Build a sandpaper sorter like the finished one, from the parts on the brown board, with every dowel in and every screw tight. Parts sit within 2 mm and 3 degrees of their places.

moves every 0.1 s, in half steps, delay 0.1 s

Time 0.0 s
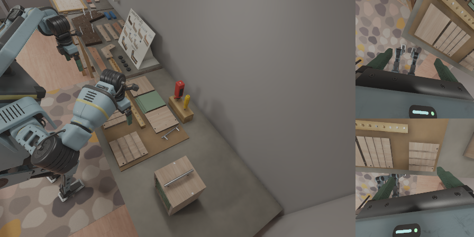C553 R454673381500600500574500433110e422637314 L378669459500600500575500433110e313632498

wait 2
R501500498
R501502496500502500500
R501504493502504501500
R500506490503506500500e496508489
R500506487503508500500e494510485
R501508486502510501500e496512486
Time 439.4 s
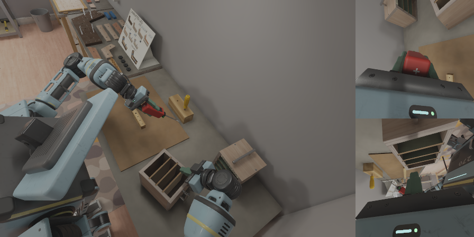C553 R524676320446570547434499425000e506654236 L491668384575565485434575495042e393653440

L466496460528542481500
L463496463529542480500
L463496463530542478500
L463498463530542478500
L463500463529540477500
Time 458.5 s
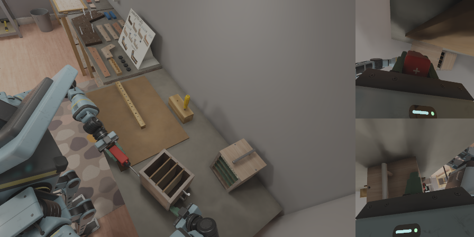C553 R518721293447571548432499426000e478673233 L451721351570533437567501575042e362696444

R518500484 L483496515
R518498484 L492496509497498503500e489500504
R508488483 L491482521488490518500e486482511
R494476485 L483464540478482534500e474458523
R489468486 L478454552474476538500
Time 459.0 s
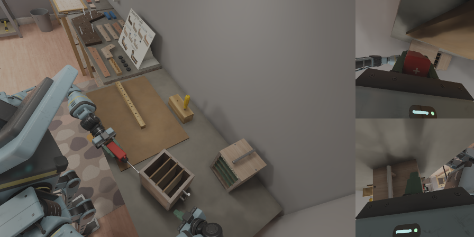C553 R521719289447570548432499426000e479673235 L447718356571535438562511578042e357695447

R489468486 L478454552473474540500
R491470485 L481456552471474539500
R491470485 L480456550473474537500
R489470486 L478456552473472537500
R487468487 L478454552474470538500
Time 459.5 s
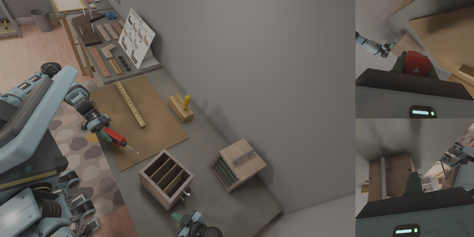C553 R519711285447570548432499426000e476672230 L441706371570547445531550581042e347681453

R489470486 L478454552475470537500
R490470487 L480454550474468535500
R486470489 L478456552472466534500
R483472492 L478456552475466534500
R480474496 L478456552476466532500
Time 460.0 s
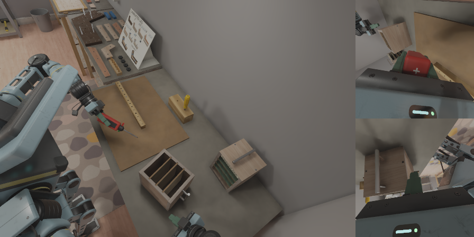C553 R515703281447570548432499427000e473671227 L435694385566558453485572568042e337671455

R479474501 L478456552476466532500e472462500
R476476501 L479458555475464531500
R475476503 L478460556476462530500
R475480505 L476466558478462531500
R477486510 L474470561478460531500
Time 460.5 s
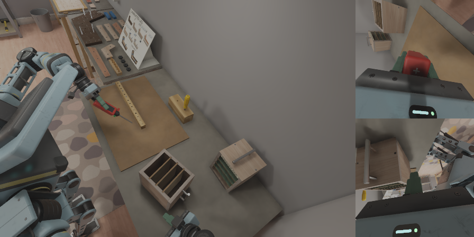C553 R508695282447570548432499426000e469672222 L429683401561570461440572536042e327661455

R475490515 L474478564479460529500
R472494519 L473484565480460528500e473482496
R472496519 L473492565480458528500e473484496
R472496519 L472496567480456528500e473486496
R472498521 L470500566481456526500
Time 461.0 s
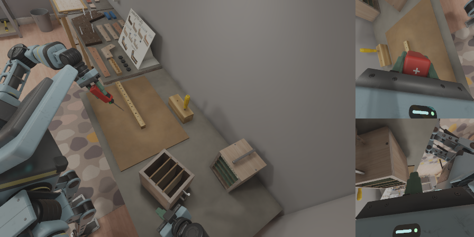C553 R502694286447570548432499426000e467672220 L422679417554578469418557498042e321658455

R474500523 L470500569483456525500
R474502523500500500500 L470500569483456525500
R474504523 L470500566483456525500
R476504524 L470502566485454524500
R476504524 L472500567487454523500e488488496
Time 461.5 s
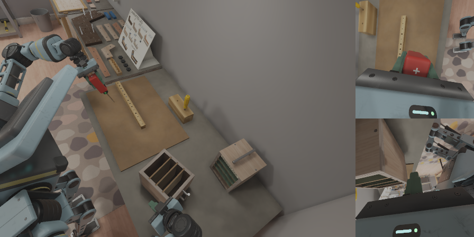C553 R494694293447570548432499426000e466673218 L414680436546586476417532454042e315657454

R474504523 L472500567487452523500
R474504523 L470500566488452521500
R476504524 L469500567488452521500
R476504524 L470500569489450520500
R476504524 L472500567489450520500
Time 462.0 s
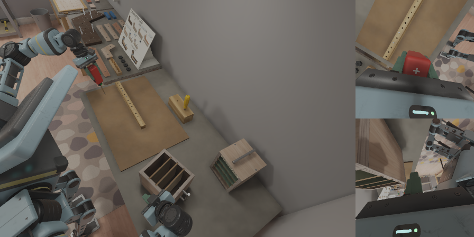C553 R487696300447570548432499426000e465673218 L405680456535592485446507416042e313655453

R478502521 L471498561491454518500e503486497
R486502511 L483498537496472512500
L496498512500490503500
R500500500
hold
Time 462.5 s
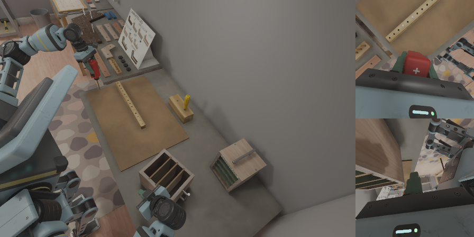C553 R484696303447570548432500426000e466673218 L401680465530595489466500406042e313653453

R500500500
hold
L498498499 B504498495
B515492480
B528485463
L510500500500500503500 B536481452
